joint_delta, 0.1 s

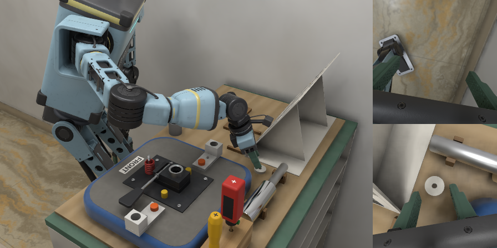R joints 101 62 -91 90 -108 57 31, 597 -410 899, 42 2 -91, 4 -100 0, 48. L joints 21 11 -119 23 -3 -18 92, -24 279 340, -4 9 -100, 50 87 6, 110. Torso joints 447. Base. Camera 448 -1388 1648, -6 84 -54, 100 7 0

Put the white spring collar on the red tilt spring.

R492492500477521487444500 L500500500500501500500500
